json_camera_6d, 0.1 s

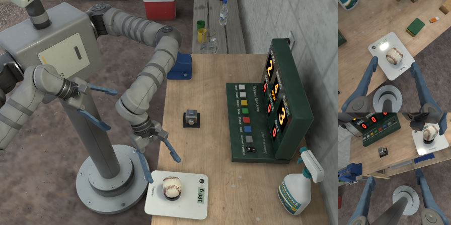R -211 -9 970, 67 36 65, -12 91 -39, 124. L -21 186 910, 35 84 42, -78 51 -37, 101. Camera 1843, -6 -64 -77
{"right": {"position": [-0.211, -0.009, 0.970], "rotation": [0.733, -0.187, -0.654, -0.116, 0.913, -0.391], "gripper": 0.124}, "left": {"position": [-0.021, 0.186, 0.910], "rotation": [0.520, 0.196, -0.831, -0.777, 0.512, -0.366], "gripper": 0.101}}

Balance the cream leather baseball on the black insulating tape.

{"right": {"position": [-0.211, -0.009, 0.970], "rotation": [0.732, -0.187, -0.655, -0.117, 0.913, -0.392], "gripper": 0.124}, "left": {"position": [-0.037, 0.147, 0.891], "rotation": [0.524, 0.204, -0.827, -0.776, 0.514, -0.365], "gripper": 0.101}}
